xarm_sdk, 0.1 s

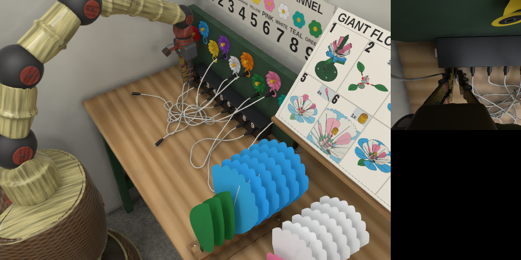R 694 233 35, 6 0 -100, 9 -100 1, 10. Camera 179 -831 919, 32 63 -71, 88 -48 -4
arm.set_servo_cartesian([694.2, 232.5, 35.5, 179.6, -3.3, 4.9])
arm.set_gripper_position(66)

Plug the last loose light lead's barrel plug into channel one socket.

arm.set_servo_cartesian([704.8, 233.2, 35.6, 179.7, -4.1, 4.9])
arm.set_gripper_position(0)
